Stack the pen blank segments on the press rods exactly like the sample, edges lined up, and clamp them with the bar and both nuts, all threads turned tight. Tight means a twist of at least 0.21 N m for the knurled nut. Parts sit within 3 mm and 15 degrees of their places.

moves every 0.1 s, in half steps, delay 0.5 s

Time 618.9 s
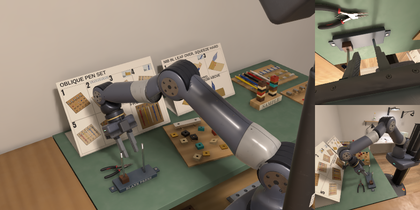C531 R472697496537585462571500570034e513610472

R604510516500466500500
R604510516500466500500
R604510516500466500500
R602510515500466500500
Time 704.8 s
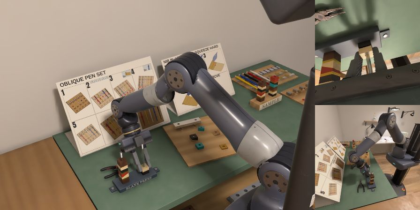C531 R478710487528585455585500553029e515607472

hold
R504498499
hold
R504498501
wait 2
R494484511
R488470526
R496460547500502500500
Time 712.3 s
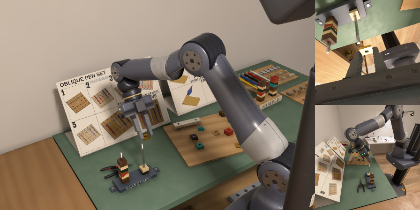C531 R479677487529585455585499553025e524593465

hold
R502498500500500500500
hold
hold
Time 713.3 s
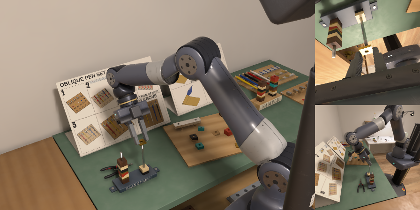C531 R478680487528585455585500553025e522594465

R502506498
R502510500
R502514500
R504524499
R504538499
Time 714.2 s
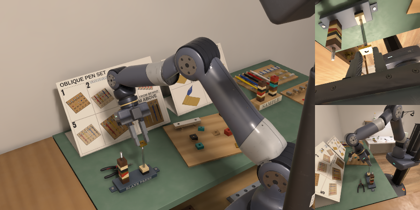C531 R478682487528585455585500553025e522595466

R502552500
R502532500
R502514500
hold
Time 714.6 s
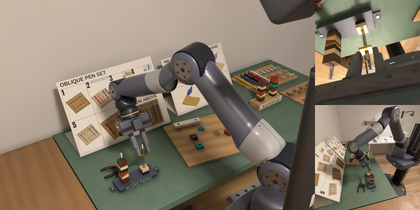C531 R478694487529585455585499553025e519600469

hold
R502502500500500500511
hold
hold
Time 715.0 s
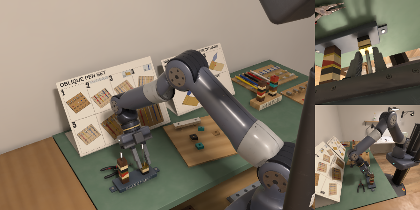C531 R478707487529585455585500553025e515606471

hold
hold
hold
R493486516
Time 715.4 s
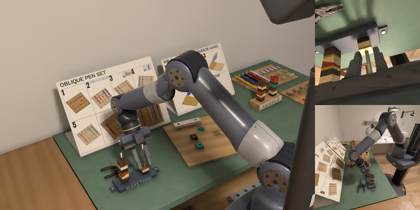C531 R478707487529585455585500553033e515606471

R488474535500498500500
R504474558500490500500
R529478574500480502500
R556486579500472502500
R576494576500466500500
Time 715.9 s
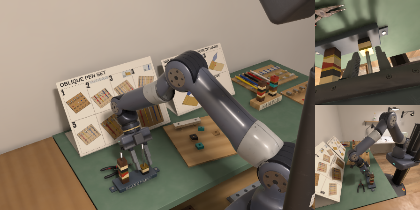C531 R478707487529585455585499553036e515606471

R584498575500462498500
R586500574500462500500
R586502572502464500500
R586500574502464500500
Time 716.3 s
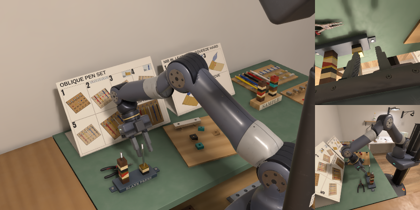C531 R482702503534585459577500564036e517610477

R582500573500462500500
R584500573500462498500
R582500573502464500500
R582500575502464500500
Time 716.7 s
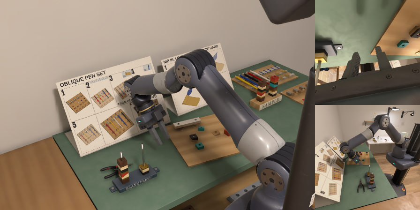C531 R501702520544585470556500583036e524609483

R582500575502462500500
R582500575502462500500
R580500575500462500500
R580500575500462500500
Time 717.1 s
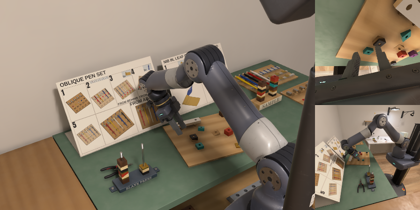C531 R516702534550585481534501594036e529608486

R580500575502464500500
R578500574502464500500
R578500574502464500500
R573500569502464500500
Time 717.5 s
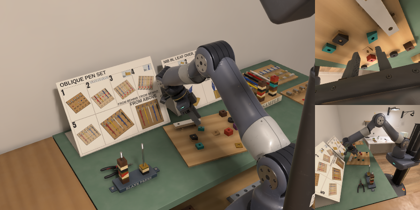C531 R536703553553585498503501600036e539607492

R558500555500472500500
R541500539500480500500
R522498521502488500500
hold
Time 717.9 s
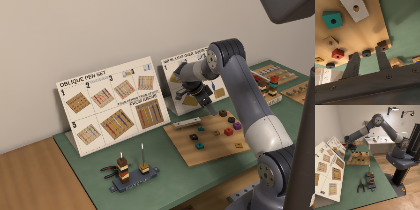C531 R554703570552585512476500597036e549607496

hold
hold
hold
hold
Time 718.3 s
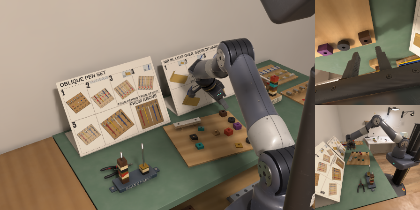C531 R563703579549585520461501592036e554608498

hold
R500500498
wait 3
R502512498
R502526498
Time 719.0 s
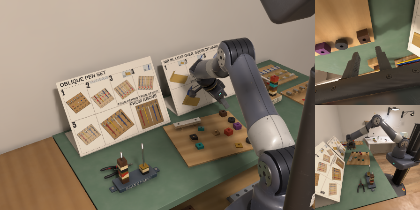C531 R563703580549584521460500592036e554608498

R502538498
R502542498
R502534498
R502520498
R502508498
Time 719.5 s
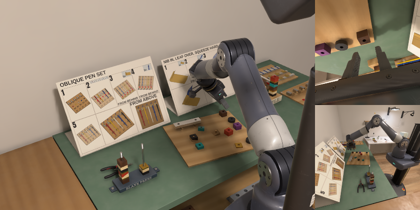C531 R563704580549584521460500592036e554608499

R502502498500500502500
hold
R500496498500500500464
hold
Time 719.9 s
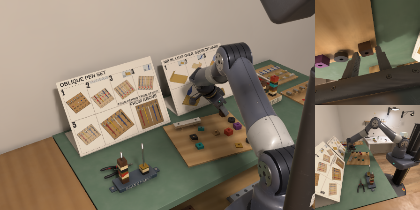C531 R563713580549584521460500592036e553613501

hold
R502500500
hold
hold
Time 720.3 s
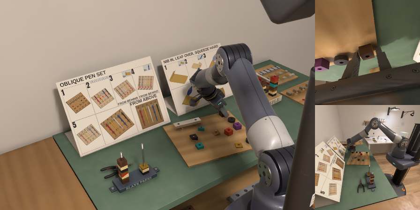C531 R563714579549585521460500592036e553613501

R502478498
R497456492500502500500
R477446472500512500500
R456450447500522500500
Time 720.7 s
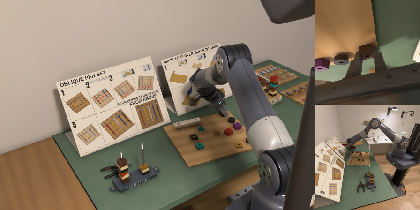C531 R563714580549585521460500592025e553613501

R442460433500530500500
R434468424500534500500
R434474422500534500500
R431474421500534500500
R431474421498534500500
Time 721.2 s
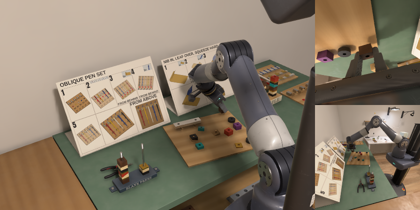C531 R560705576550585518466500594025e551607497

R431474421498534500500
R432474423500534500500
R431472421500536500500
R432474423498536502500
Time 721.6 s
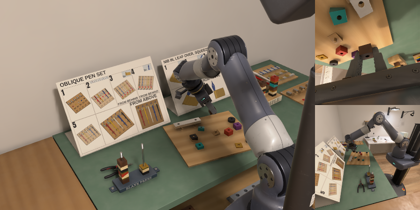C531 R545699559553585506490499599025e543602490

R430474423498534502500
R429474421500534500500
R430474423500534500500
R430474423500534502500
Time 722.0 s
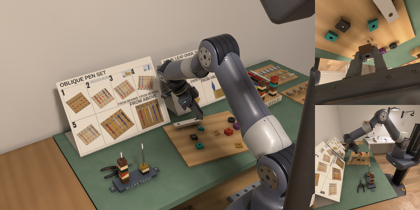C531 R532694544553584494512499599025e538600485

R430474423498536502500
R430474423498536500500
R428474423500534500500
R428474423500534500500
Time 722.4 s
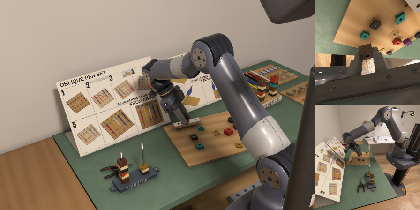C531 R514687525549585479540499591025e532597478

R430474425498534502500
R430476427498534502500
R435480432500532502500
R455500453500522500500
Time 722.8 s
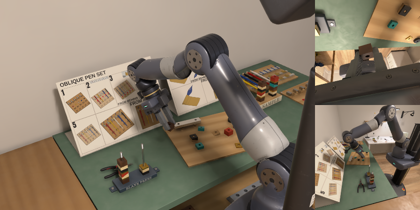C531 R499682508542585467563499578025e527595472

R477518474498512500500
R492518489
R500504498500502502500
hold
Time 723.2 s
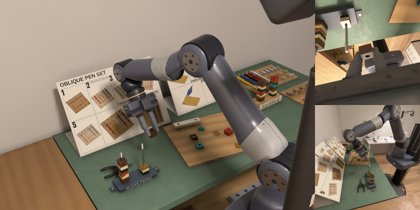C531 R483677492532585458580499560025e524593466

hold
hold
hold
R504500499
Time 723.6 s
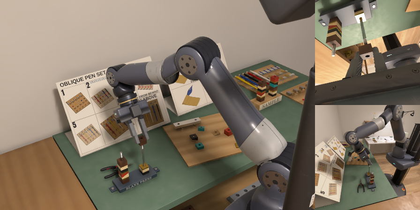C531 R478679487529584455585500553025e522594465

hold
R504498501
hold
R502498500
hold
R502500500
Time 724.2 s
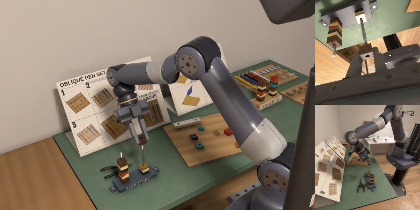C531 R478679487528585455585500553025e523594465

R504502499
R504506499
R502510500
R502520500
R502530498
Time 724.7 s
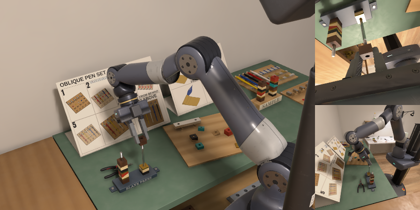C531 R478679487528585455585500553025e523594465

R504546499
R504564499
R502574500
R502574500
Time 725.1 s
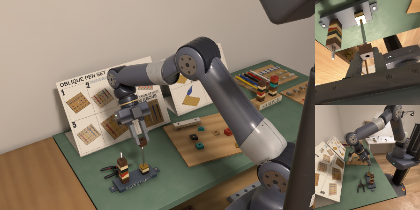C531 R478681487528585455585500553025e522594466

R502560500
R502538500
R502518500
R502506500
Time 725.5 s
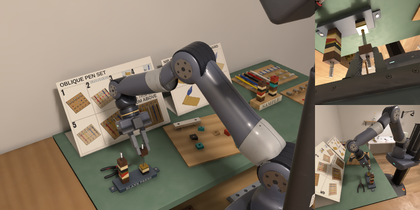C531 R478695487528585455585500553025e519600469

hold
hold
R502504500500500500510
R502504500502500500509
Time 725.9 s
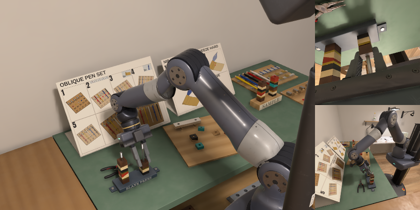C531 R478705487528585455585500553025e516605471

hold
hold
hold
hold
R497480509
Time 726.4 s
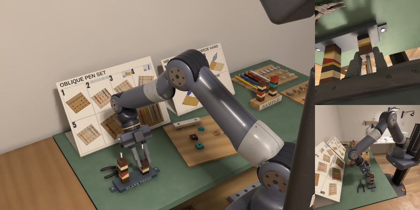C531 R478705487529584455585500553032e516605471

R490462522
R485444539500498500500
R489436553498494500500
R520454566498486500500
R555482570500478500500
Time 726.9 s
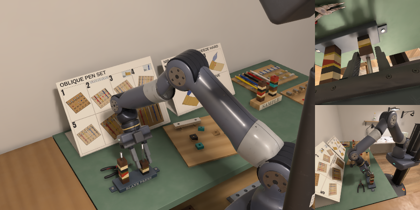C531 R478705487529585455585499553034e516605471

R573502569500472500500
R579510567500470500500
R581516567500470500500
R581516567500470500500
